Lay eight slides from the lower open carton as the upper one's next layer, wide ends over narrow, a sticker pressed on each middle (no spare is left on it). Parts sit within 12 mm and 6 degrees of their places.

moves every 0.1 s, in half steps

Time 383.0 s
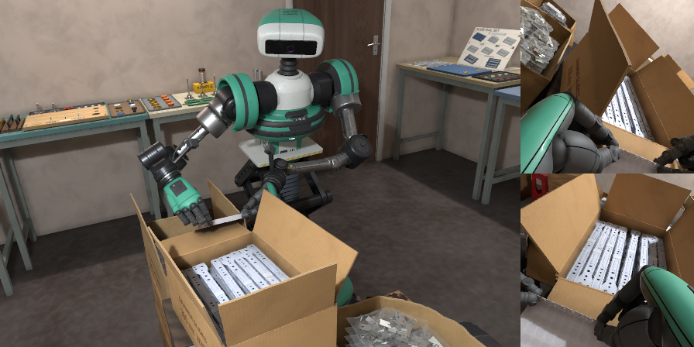C523 R460637493539592511542493410000t515540624i517551626m506544574r490540566l479539559e417631583 L482639503419521445442489581000t517457624i518448626m507455563r490457556l478458551e576635598

Rt501507498m500500497r500500497
Ri501494498m500500497r500500497l501500498
Rm500500497l501501498 Lt505481492i502518492
Rm500500497r500500497l500501498
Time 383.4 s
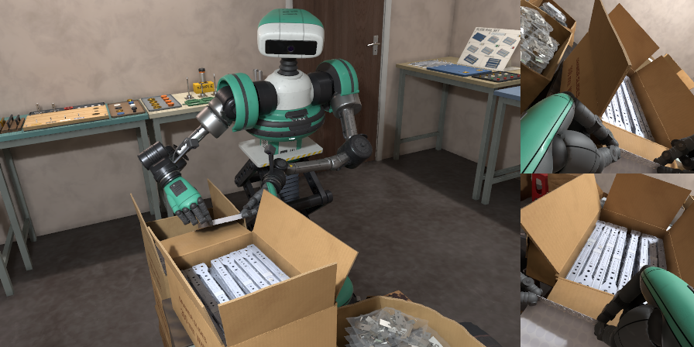C523 R460637493539592511542493410000t515540624i517551626m506544569r490540561l479540555e417631583 L482639503419521445442489581000t517457624i517448626m507455563r490457556l478458551e576635598

R499498502
R496496500m500500497r500501498l500500498 Li503517493
R494496498
R493496497
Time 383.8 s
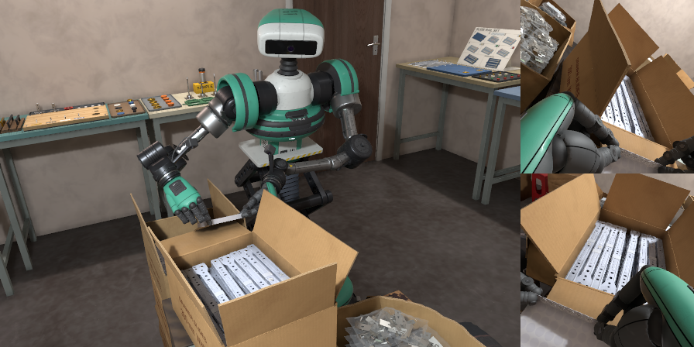C523 R460637493539591511542493410000t516540624i517551626m506544566r490541559l479540553e416631583 L482639503419520445442489581000t517457624i519447626m507455563r490457556l478458551e575635598

R491496496t500506498m500501499r500501498l500501499 Lt503482492i499520490
R489494496
R487492495
R485492494 Li501519492
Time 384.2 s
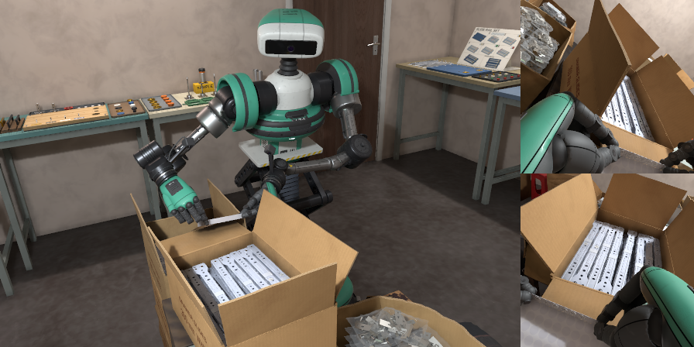C523 R457636492539592511542493410000t516540624i517551626m506545565r490542557l478541552e416630583 L482639503419520445442489581000t517457624i518447626m507455563r490457556l478458551e575635598

R483490493
R483490493
R487492495
R493496497
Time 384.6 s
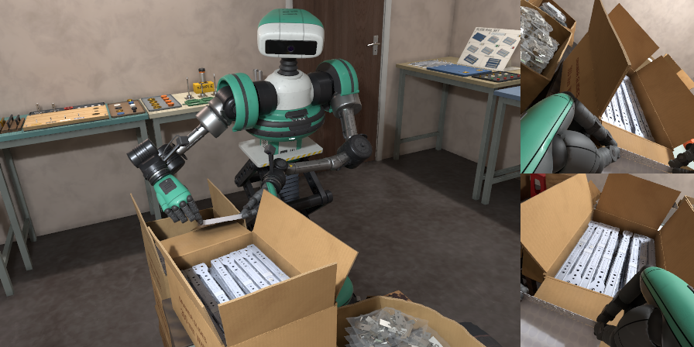C523 R454634491539591511542493410000t516540624i517551626m506545565r490542557l478541552e416628581 L482639503419520445442489581000t516457624i516447626m507455563r490457556l478458551e575635598

hold
hold
hold
R523496475501494509500
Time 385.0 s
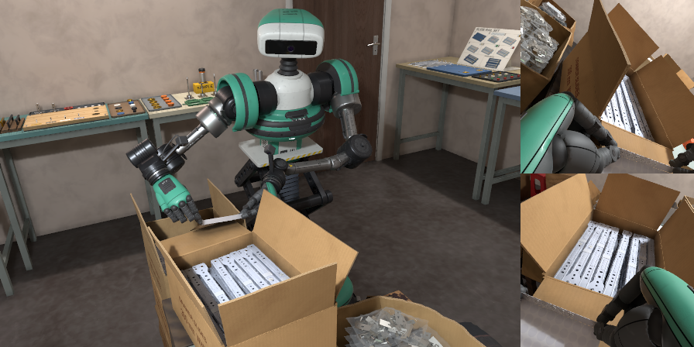C523 R454634490538592511543493410000t516540624i517551626m506545565r490542557l478541552e416628581 L482639503419520445442489581000t516457624i516447626m507455563r490457556l478458551e575635598

R545492451500488517500
R553490444500488522500
R551494447499488519500
R549494448499488519500
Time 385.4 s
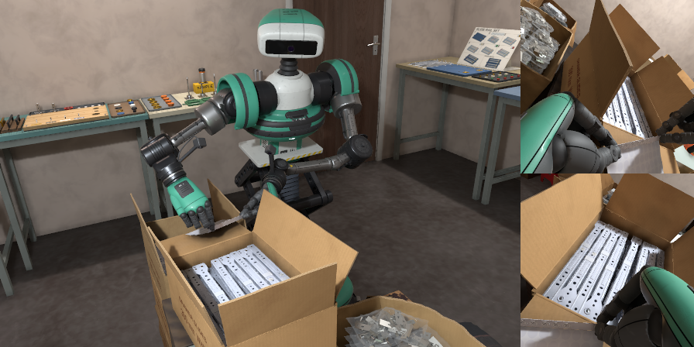C523 R463633480525596515551500414000t515540624i517551626m506545565r490542557l478541552e415615569 L483639503419520444442489580000t517457624i516447626m507455563r490457556l478458551e576635598

R545496447499490519500e539474434
R548498444497490518500e570510429
R557502443497488518500t501506498i501494498r500501500e590524426 Lt499482492i503517492
R563506439497486523500i501494498e600510428
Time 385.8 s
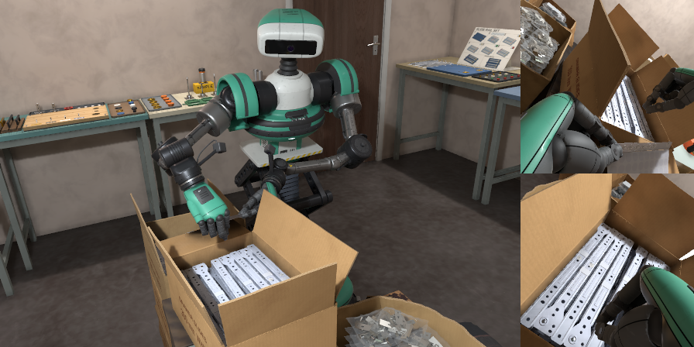C523 R473633467508598516558508419000t514541624i517550625m506545565r490542557l478541552e428614554 L482639503419521445442489581000t520457624i518447626m507455563r490457556l478458551e575635598

R573516432498486527500
R571520436496486526500 Lt498483493i500520491
R563524446496488522500
R540518464495494513500
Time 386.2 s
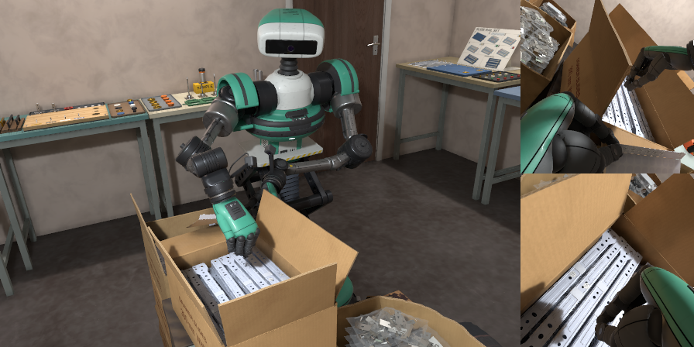C523 R486638454490598515563518424000t514540624i517550625m506545565r490542557l478541552e448610541 L483639503419520445442489581000t520457624i520447626m507455563r490457556l478458551e575635598

R519508486495498507500t501504499i501496498
Rm500500501r500499501l500500501
Ri501497499m500499502r500499502l501499502
Rt501504499i500499500m500499504r500499503l501499503
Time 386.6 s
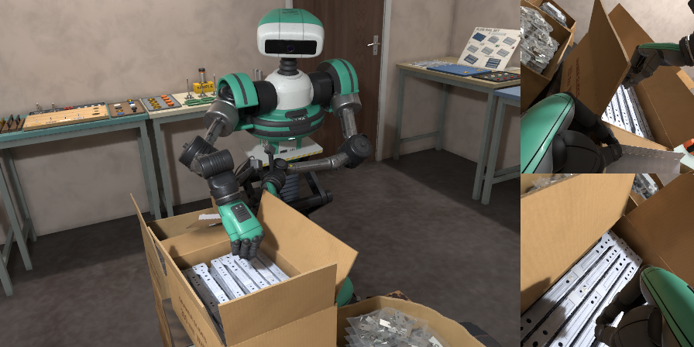C523 R486638453489598513563517424000t514538624i518549625m506544566r490542559l479540553e451609539 L482639503419521445442489581000t520457624i520447626m507455563r490457556l478458551e575635598

Ri500501500m500499504r500499503l501499503
Ri500499500m500500503r500499503l500499503
R503500499t501505498i501498499r500500501l500500501
hold
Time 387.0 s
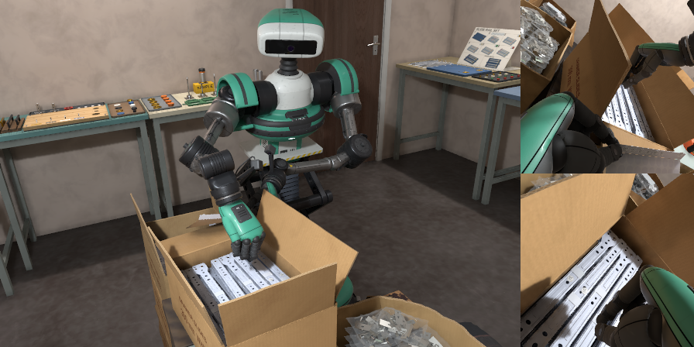C523 R487638453489599513563517424000t514540624i518551625m506544570r490541562l479540556e451610539 L482639503419521445442489581000t520457624i520447626m507455563r490457556l478458551e575635598

Rm500500499
Rl500500499
Rr499500499
R500502500
R500510500504500501500t500498500i499502500m500500501r500500501l500500501
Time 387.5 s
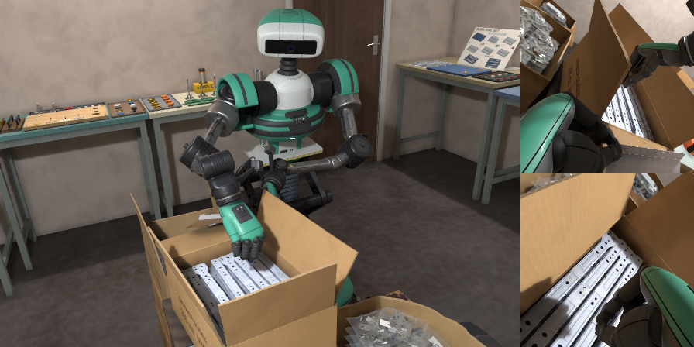C523 R487638453489599513563517424000t515540623i518551625m506544569r490541561l478540555e451610539 L482639503419521445442489581000t520457624i520447626m507455563r490457556l478458551e575635598

R502518501506500502500t500489501i499512501m500500504r500499503l501499502 Lt497483493
R502522501505500504500t500485501i498517501m500500505r500498503l501499503
R502524501505500504500i498514500m500500504r500499503
R502522501505500504500r500500502l500500502
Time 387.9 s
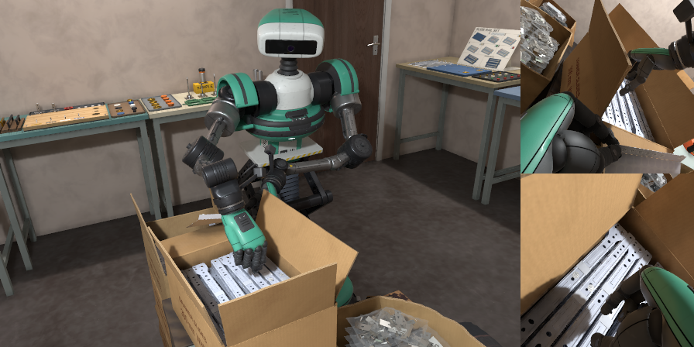C523 R487644453486597517562522425014t514526624i516567626m506544574r490539565l479539558e453610539 L482639503419521445442489581000t519457624i520447626m507455563r490457556l478458551e575635598

R503520499503500503500
R503512499501500503500r500501501l500500501
R500502500
Rt500501500
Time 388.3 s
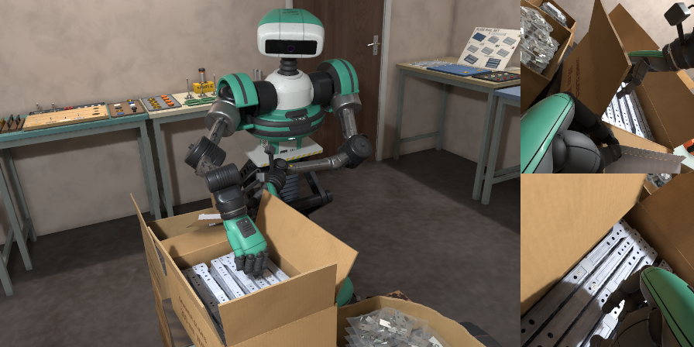C523 R487646453485597518562524425016t514525624i515568626m506544574r490540566l479539559e455610538 L482639503419521445442489581000t519457624i520447626m507455563r490457556l478458551e575635598

hold
hold
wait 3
R483476515501502498500t500503500i499498500 Lt498480491i501523489
R468452532501506496500t501503499i500498499 Lt499476488i502527486
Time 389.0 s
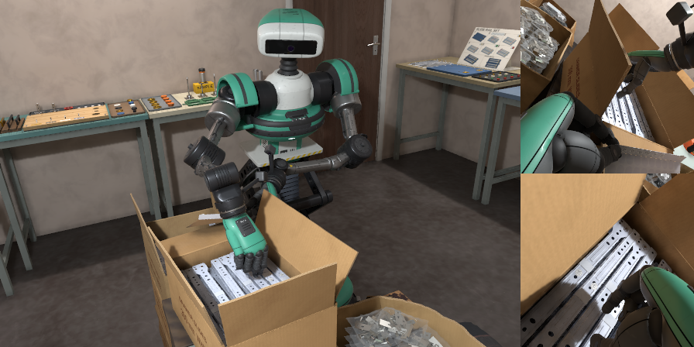C523 R486644454485597519562524425014t515527624i515568626m506544574r490540566l479539559e453610539 L483639503419520445442489581000t518457624i519447626m507455563r490457556l478458551e575635598

R452434545501510492500t501512497i501489497m500500498r500500498l500501499
R446426554502512490500t500503500i500497500m500500501r500500501l500500501 Lt500476488
R439430560502514490500t501507499i501494499m500500499r500500499l500500499
R437440565501514487500t501513496i502488496m500500497r500500497l500500498
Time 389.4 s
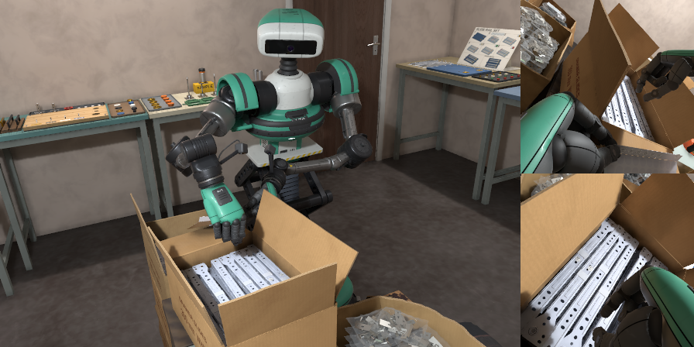C523 R477632463492598519557521421004t515533623i516562625m506543574r490540566l479539559e438611545 L482639503419521445442489581000t517456624i517447626m507455563r490457556l478458551e575635598

R432454567501516487500t500498501i500502501m500500501r500500501l501500500
R431462569501518487500t500503499i500497499m499500500r499500500l501500500
R436468567503516488500t499490503i498509503m500500502r500500502l500500502e417480568
R442470563503514488500m500500501r500500501l500500501e430482567
